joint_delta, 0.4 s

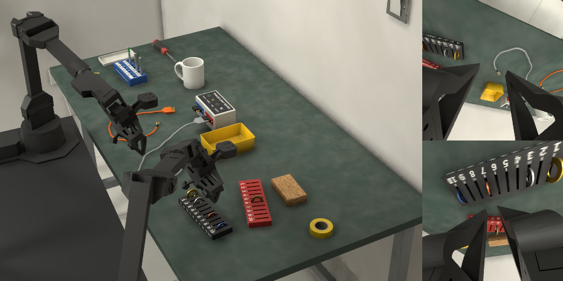R joints 54 40 68 -15 59 51, 432 -37 83, 31 5 -95, -15 99 0, 16. L joints 63 4 110 -22 61 82, 290 166 163, 35 5 -94, -15 99 0, 40. Camera -90 -1452 1292, 29 78 -56, 93 -37 -4

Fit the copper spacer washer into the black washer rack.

R500509506493481506500
